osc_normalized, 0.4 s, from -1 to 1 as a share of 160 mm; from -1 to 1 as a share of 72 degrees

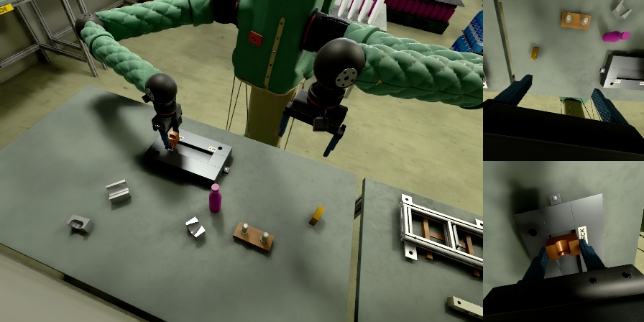R 654 -109 91, 0 0 -100, -99 -15 0, 56. L 641 331 326, 0 0 -100, 0 -100 0, 110. Base. Camera 1098 355 763, -57 -23 -79, -48 87 9

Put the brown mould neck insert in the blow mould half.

[0.000, -0.002, -0.052, 0.000, 0.000, 0.000, 0.17, 0.000, 0.000, 0.000, 0.000, 0.000, 0.000, -1.00, 0.000, 0.000, 0.000]
